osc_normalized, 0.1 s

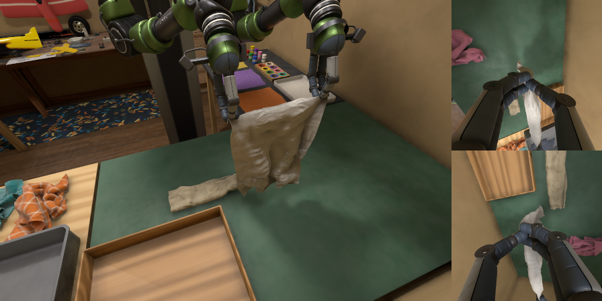R 629 58 345, 29 0 -96, -95 10 -29, 0, tips 0 -7 141, 12 -2 145, -12 -4 143. L 632 292 346, 29 -1 -96, 93 -24 28, 0, tips 0 7 144, 12 -2 146, -12 -3 146. Base. Camera 986 -65 600, -68 21 -70, 32 95 -4

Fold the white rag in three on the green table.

[0.000, 0.000, 0.000, 0.000, 0.000, 0.000, 1.00, 0.000, 0.000, 0.000, 0.000, 0.000, 0.000, 0.000, 0.000, 0.000, 0.000, 0.000, 0.000, 0.000, 0.000, 0.000, 1.00, 0.000, 0.000, 0.000, 0.000, 0.000, 0.000, 0.000, 0.000, 0.000, 0.000, 0.000, 0.000]
